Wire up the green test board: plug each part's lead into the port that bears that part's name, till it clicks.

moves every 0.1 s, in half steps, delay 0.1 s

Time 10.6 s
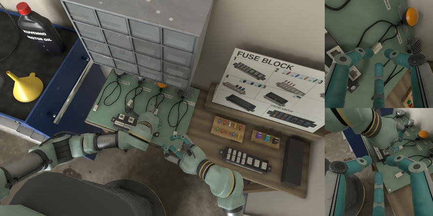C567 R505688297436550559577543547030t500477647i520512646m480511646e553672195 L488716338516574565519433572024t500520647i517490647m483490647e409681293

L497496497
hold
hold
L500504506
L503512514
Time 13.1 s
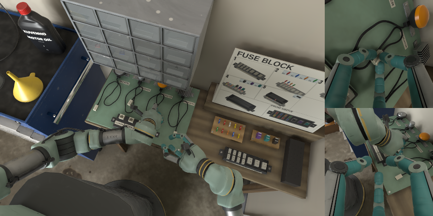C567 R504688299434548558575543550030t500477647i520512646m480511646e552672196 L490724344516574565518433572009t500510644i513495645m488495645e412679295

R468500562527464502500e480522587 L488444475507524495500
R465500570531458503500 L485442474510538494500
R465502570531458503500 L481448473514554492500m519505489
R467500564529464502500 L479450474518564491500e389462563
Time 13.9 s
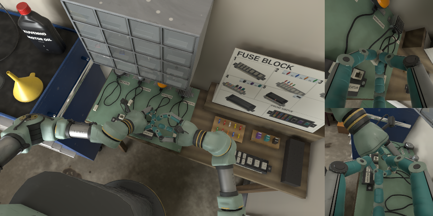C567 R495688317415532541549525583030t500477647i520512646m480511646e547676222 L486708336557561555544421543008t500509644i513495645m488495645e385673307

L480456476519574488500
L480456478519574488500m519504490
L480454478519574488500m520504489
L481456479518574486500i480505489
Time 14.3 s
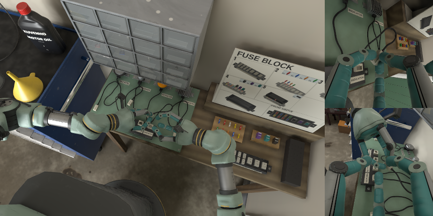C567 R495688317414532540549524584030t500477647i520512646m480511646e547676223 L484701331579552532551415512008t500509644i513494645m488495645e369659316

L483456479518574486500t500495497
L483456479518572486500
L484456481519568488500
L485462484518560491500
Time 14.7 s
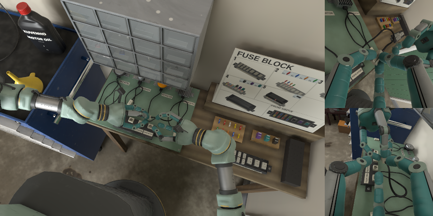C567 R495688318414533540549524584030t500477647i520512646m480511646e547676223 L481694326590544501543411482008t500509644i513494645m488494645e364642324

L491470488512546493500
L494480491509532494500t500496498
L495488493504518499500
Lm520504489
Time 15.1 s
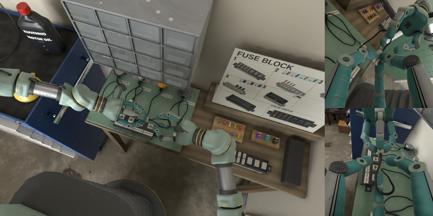C567 R495688318414533540549524584030t500477647i520512646m480511646e547676223 L480689324589540480532412466008t500509644i513494645m488494645e366629330

hold
hold
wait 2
Lt500497499i479505489
R501498497
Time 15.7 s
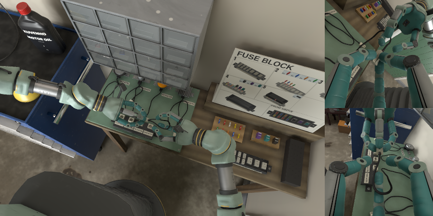C567 R495688318414533540549524584030t500477647i520512646m480511646e547676223 L479689324589541479532412465008t500509644i513494645m488494645e367627330

hold
Li479505488m521504488
hold
hold
R490500502503498503500
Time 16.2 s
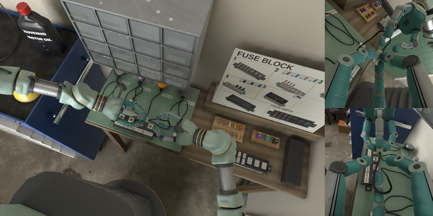C567 R495688317414533540549524584030t500477647i520512646m480511646e547676223 L479689324589541479532412465009t500509644i513494645m488494645e367627330

R481502507505496507500 Lm521503488
R467506515508494510500 Lt500497498
R462508517509494512500e481510527 Li479504488
R462510517e479510523 Lm520503489
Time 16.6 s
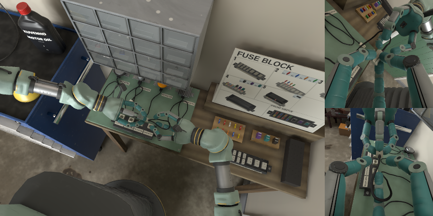C567 R492689319412528539546523586030t500477647i520512646m480511646e545677225 L479689324589541479532412465009t500509644i513494645m488494645e367627330

R468510512504500505500t500505500i497498500m503498500e479510519 Lt500498499
R476504509t500506500i496497500m504498500e484506515 L499496498
R481500505503500501500t500506500m504498500e497498514
Rt500506500i496497500m504498500e505492513
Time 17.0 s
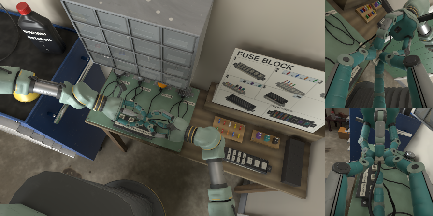C567 R487691322411524539545523587022t500482647i517510647m483510647e542679228 L479689324589541479532412465009t500510644i513494645m488494645e367627330

Rt500506500i496498500m504497500 Lm521503488
Rt500501500i496498500m504497500
Ri500500499m504497500
Ri500500499m505498500 Li478504488
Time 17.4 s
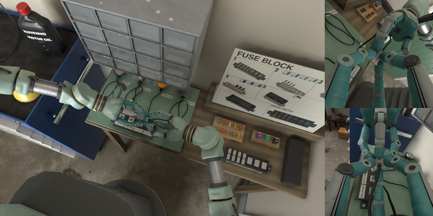C567 R486691322411524539544522587015t500485648i515509647m487507647e543678228 L479689324589541479532412465009t500510644i513494645m488494645e367627330

Rm505498500 Lt500499500
Rm505497500
Rm505497500
Rt500502499
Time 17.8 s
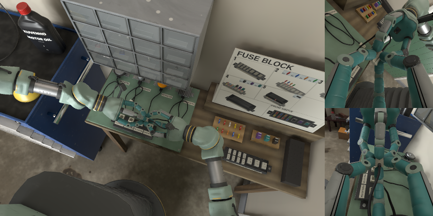C567 R486691322411524539544522587012t500484647i516509647m493504647e543678228 L479689324589541479532412465009t500510645i513494645m488494645e367627330

Rt500508496i491494495m508495494 Li483503491m516503491
Rt500512494i487492493m511494491 Lt500499500i494501498m506501498
Ri486492492m511494491 Lt500501500i501500500m499500500
Rt500513494i484490491m512493491 Lt500502500i502499500m498499500
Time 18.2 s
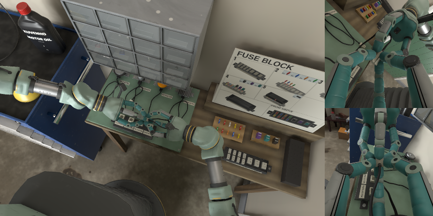C567 R486691322411524539544522587007t500486646i514509646m496502645e543678228 L479689324589541479532412465010t500510645i514493646m488493645e367627330

Rt500515493i482488489m514492490 Lt500504500i503499500m497499500
Lt500505500i503498499m496498500
Rt500515491m515492489 Lt500508501i505496500m493496501
Rt500515492i483487489 Lt500508501i503497500m492496501
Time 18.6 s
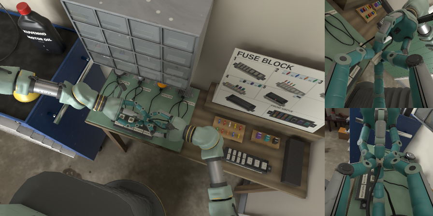C567 R486691322411524539544522587005t500487646i512509645m497502645e543678228 L479689324589541479532412465018t500515645i518492645m485492645e367627330

Rt500516491 Lt500506501i501498501m496498501
Ri482486488m516491488 Lt500503501m499499501
Ri482485487
Rt500516491i481485487
Rt500517490m517490487 Lt500501500
Ri481484486 L497496499
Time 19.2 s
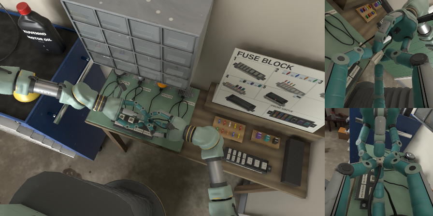C567 R486691322411524539544522587005t500488646i512509645m497502644e543678228 L479689324589541479532412465029t500522646i520489646m480489647e367627330

Rt500518490i480484486 L493496498
Ri480484485m518490486 L481490501
R499500498497504499500t500519489i479483484 L467484504502500499500
R497502497488512496500 L448478505510502498500
R496506495478520494500i478483483m518489485 L432480501519502499500
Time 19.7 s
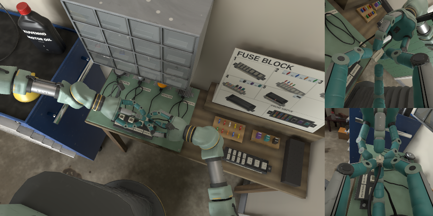C567 R486691322411524539544522587005t500488646i513509645m497502644e543678228 L477688324589541479532412464030t500523646i519489646m480489647e365626330

R493508494468532491500t500520488i478482483m519489485 L422488492535504501500
R493512494459542488500 L420496482548506503500
R493512494454550486500 L421504475562508504500
R492514497450554487500e500502496 L424510472566510504500
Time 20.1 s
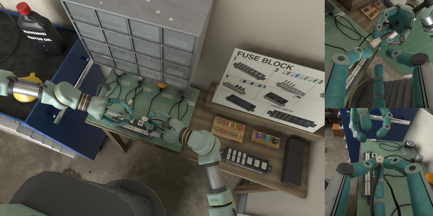C567 R485693322420535548559533574004t500488646i512509645m497502644e544678224 L465686324588544484531420449030t500523646i519489646m480488647e353622327

R492514497450554487500e491506510 L431512471565508502500
R493514498447556486500e481508527 L440512474559508503500
R493514498447556486500i478482483m518490486 L456508481544506502500
R496514500447556486500 L469504486530504501500e478496487
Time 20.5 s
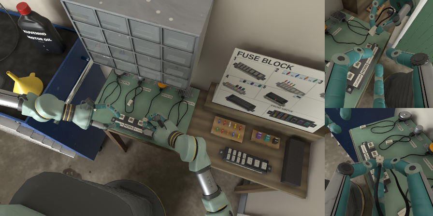C567 R484697322440557556580545540004t500488646i513509645m497502644e544679224 L453688320587549498529445422030t500523646i519489646m480488647e341623320

R496516500449554486500 L484502491515502500500e491498495
R494514502451552485500e508456591
R494514500451552485500e534414613
R496514500449552486500i477485484m520488483e538392625
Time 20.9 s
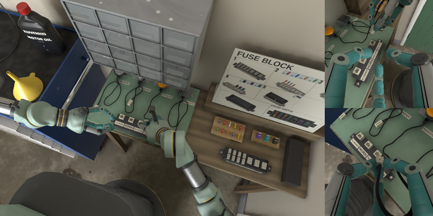C567 R484701322462577551590544499004t500488646i513509645m497502644e541677235 L448689319587549503528456414030t500523646i519489646m480488647e337623319

R499516498447554486500e512400624
R498516501447554486500e486414617
R494516500447554486500e469418613
R494516500447554486500e460418606
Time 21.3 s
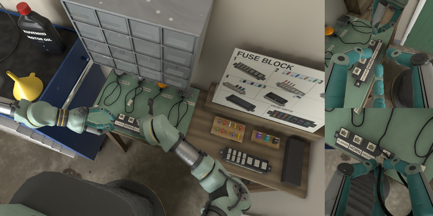C567 R484704322483593534586531459004t500488646i512509645m497502644e545660255 L449689319587549503528456414030t500523646i519489646m480488647e337623319

R497520503452550487500e455426593
R498522507459542488500e453440577
R503526512470530490500e459458555
R505528513481520495500e465478537
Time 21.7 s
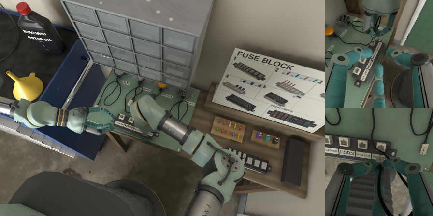C567 R483708322497600509571508430004t500488646i512509645m497502644e538648271 L448689319587549503528456414030t500523646i519489646m480488647e337623318

R507524512490510497500e475496518
R506518510
hold
R503502501500500500500
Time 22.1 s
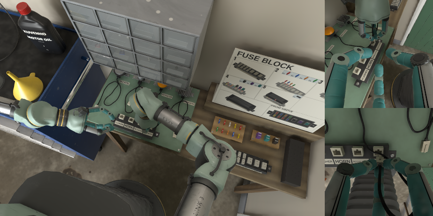C567 R484713324500600499564499423004t500488646i512509645m497502644e534645275 L448689319587549503528456415030t500523646i519489646m480488647e337623319

hold
R499498498
hold
hold
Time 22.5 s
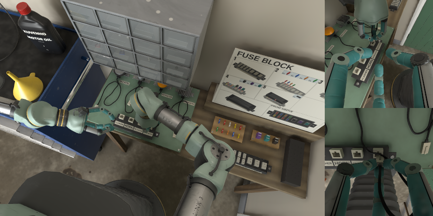C567 R484713325500600499564499423004t500488646i512509645m497502644e533645276 L448689319587549503528456414030t500523646i519489646m480488647e337623318

hold
R503498497
L503498497
hold
hold
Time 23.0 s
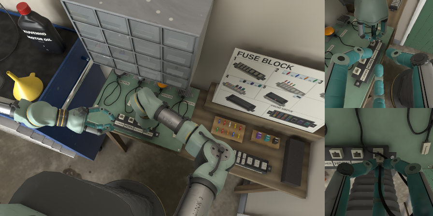C567 R484714325500600499564499423004t500488646i512509645m497502644e533646275 L448689319587549503528456414030t500523646i519489646m480488647e337623318

hold
R500498496504498499500
R498500494509496496500e504494500
R497504493515494494500e509490501
R496506495517492493500e510484503
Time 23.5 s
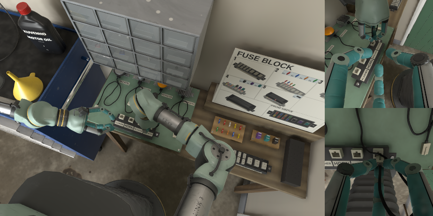C567 R484714325502600502565501424004t500488646i512509645m497502644e534646275 L449689319587549503528456415030t500523646i519489646m480488647e338623319

R499504496513492495500
R500502500509494496500e502486506
R500502500
R502508499
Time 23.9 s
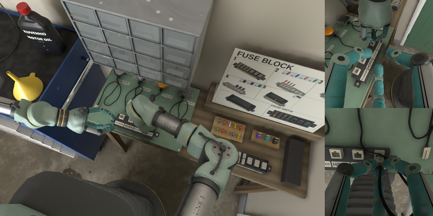C567 R484715325504599510569504427004t500488646i512509645m497502644e535643276 L449689319587549503528456414030t500523646i519489646m480488647e338623319

R502512499
R502516499
R501520497
R501524497
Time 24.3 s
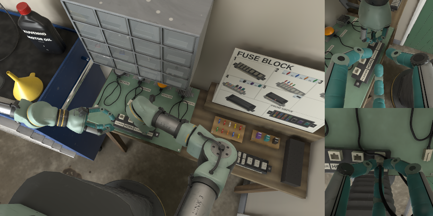C567 R483717325504599510569504427004t500488645i512510645m498502644e535643276 L449689319587549503528456414030t500523646i519489646m480488647e338623319

R502524495
hold
R503510497
R503500497
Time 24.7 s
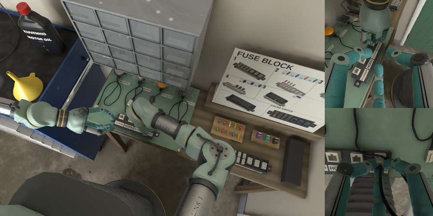C567 R483719325505599511569505427004t500488645i512510645m498502644e534645276 L449689318587549503528456414030t500523646i519489646m480488647e338623319

R503494497
R503490497
hold
hold
